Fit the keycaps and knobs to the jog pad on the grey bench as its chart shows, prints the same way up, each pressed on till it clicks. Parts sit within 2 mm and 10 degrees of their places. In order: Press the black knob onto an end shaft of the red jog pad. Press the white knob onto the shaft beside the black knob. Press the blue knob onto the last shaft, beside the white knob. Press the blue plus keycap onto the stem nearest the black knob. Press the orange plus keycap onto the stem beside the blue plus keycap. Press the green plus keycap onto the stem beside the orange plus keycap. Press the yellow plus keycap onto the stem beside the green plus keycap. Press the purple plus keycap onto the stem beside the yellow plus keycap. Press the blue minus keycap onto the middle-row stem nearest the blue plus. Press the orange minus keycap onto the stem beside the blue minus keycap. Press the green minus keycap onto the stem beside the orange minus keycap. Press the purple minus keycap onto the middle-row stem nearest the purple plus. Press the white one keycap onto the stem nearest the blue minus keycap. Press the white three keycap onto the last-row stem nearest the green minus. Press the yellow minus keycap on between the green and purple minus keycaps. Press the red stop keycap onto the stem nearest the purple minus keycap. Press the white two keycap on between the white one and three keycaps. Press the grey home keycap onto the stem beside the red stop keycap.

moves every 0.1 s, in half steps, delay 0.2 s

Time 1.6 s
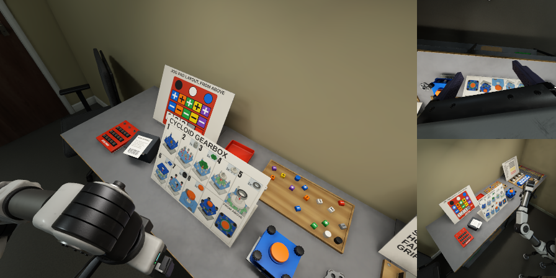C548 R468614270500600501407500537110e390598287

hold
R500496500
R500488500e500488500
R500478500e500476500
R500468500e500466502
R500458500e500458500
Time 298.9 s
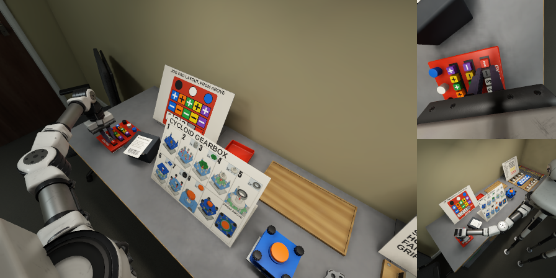C548 R387671404515598487435500424017e392607323

hold
hold
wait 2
R500500502504500504500
R498500502509500511500
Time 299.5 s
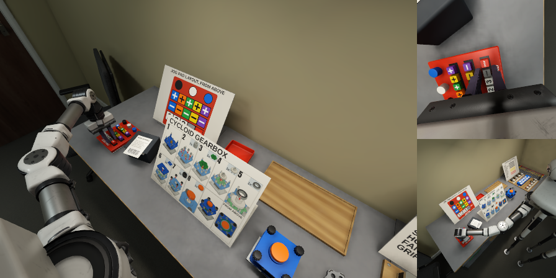C548 R387671405515598487435500424023e392608323

R496500502515500517500
R496500502517500519500
R498498504513500515500
R500498502509500509486
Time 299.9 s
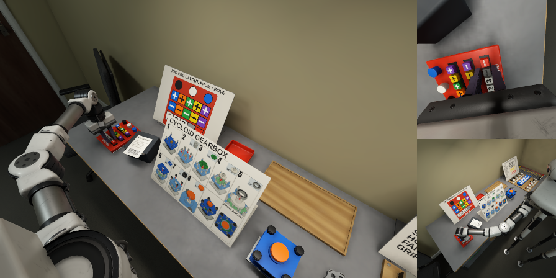C548 R386671405506600494435500424023e386606317

R500500500504500504500
hold
R502500502500500500500
hold
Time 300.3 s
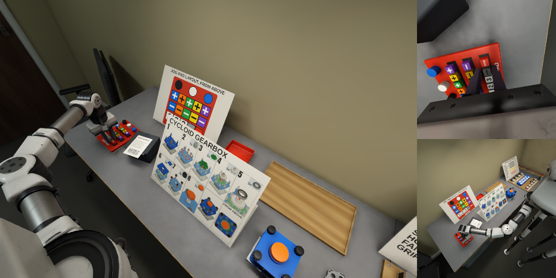C548 R386671405500600500435500424023e385605314

hold
R502502500
R502506500
hold
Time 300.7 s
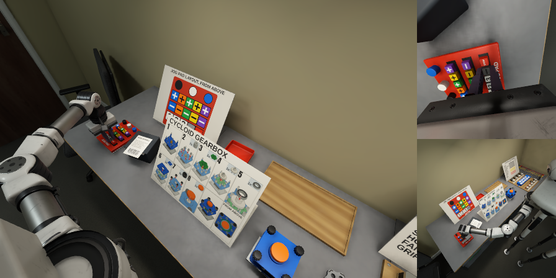C548 R386670405500600500435500424016e385605314

hold
R502508500500500500510
R502508500500500500508
hold
hold
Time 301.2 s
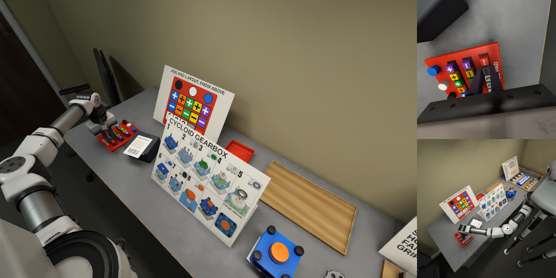C548 R386670405500600500435500424017e384605314

hold
R500502500
hold
hold
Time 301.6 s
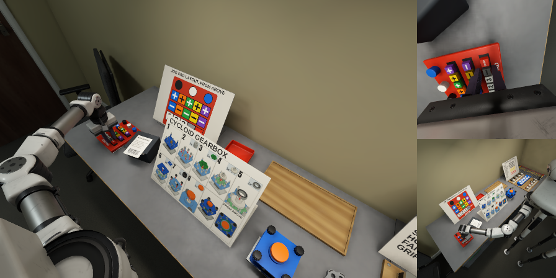C548 R386671405500600500435500424024e385605314

R500500500500500500486
hold
hold
hold
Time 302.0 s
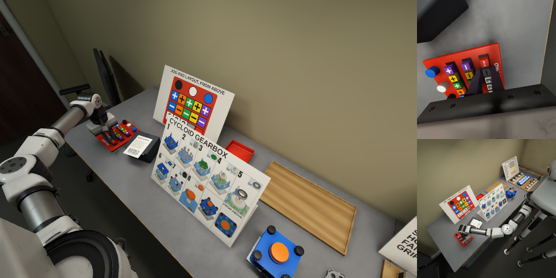C548 R386672405500600500435500424018e385606314

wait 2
R500502500
R500506500
R500514500
R500522500
R500524500
R500520500
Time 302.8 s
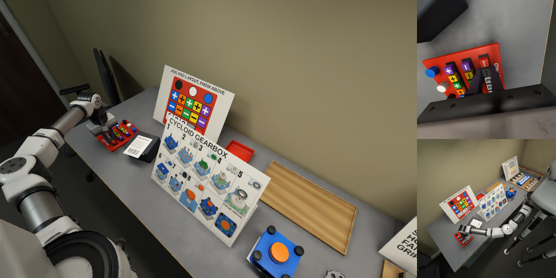C548 R386672405500600501435500424017e385606314

R500508502
R500496502
R500494502
R500492502
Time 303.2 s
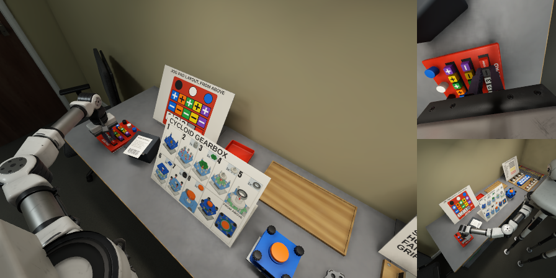C548 R386672405500600500435500424017e385606315

hold
hold
hold
R500498500
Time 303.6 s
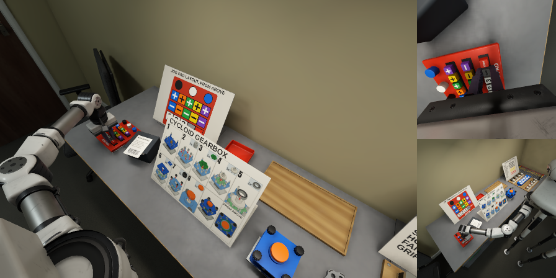C548 R386672405500600500435500424017e385605314

R500500500500500500510
R500500500500500500508
hold
hold
hold
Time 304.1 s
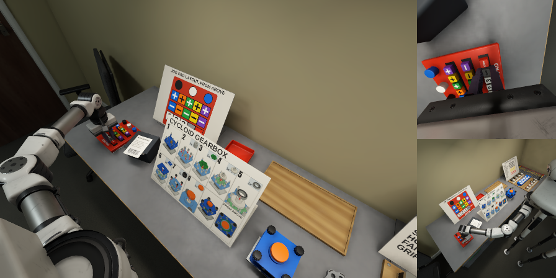C548 R386672405500600500435499424017e385606315

R500500500
R500496500
R500472500
R500444502500500500535
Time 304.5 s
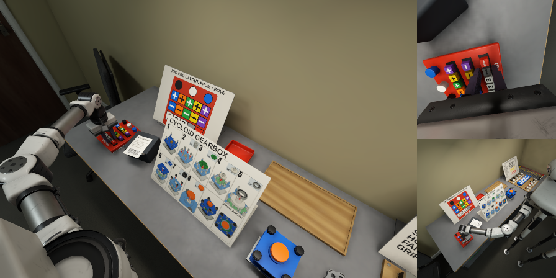C548 R386671405500600500435500424025e385605315

R501424512
R502416528
R502424552
R501440568
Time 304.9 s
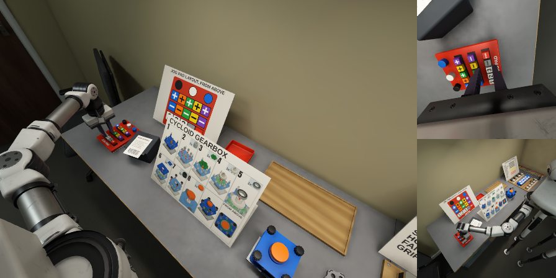C548 R386657408500600500435500424028e387598317

R503456560
R503468540500500500500
R500478522
R499486512
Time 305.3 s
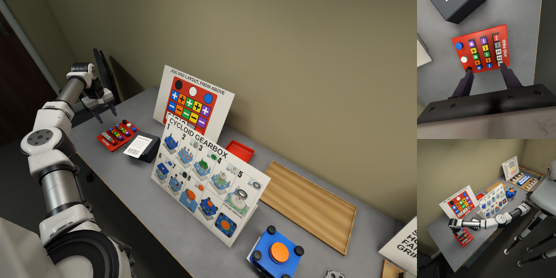C548 R387646420500600500435500424060e403594331

R500494506
hold
hold
hold
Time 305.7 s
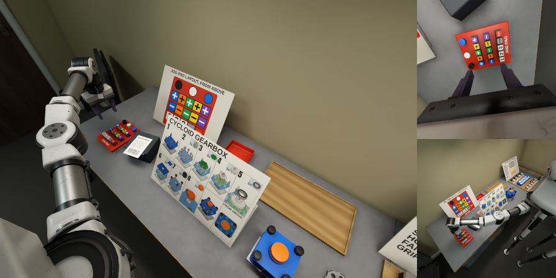C548 R387644421500600500435500424060e406593333

hold
hold
hold
hold
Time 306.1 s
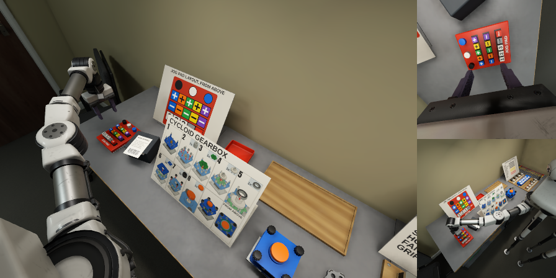C548 R387644421500600500435500424060e406593333

hold
hold
hold
hold
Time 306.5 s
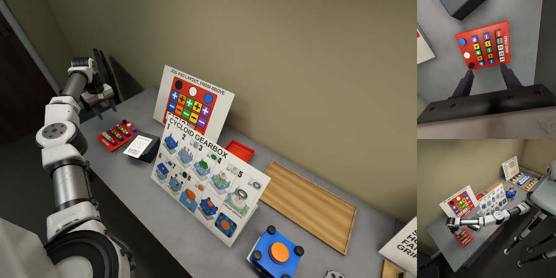C548 R387644421500600500435500424060e406593333

done
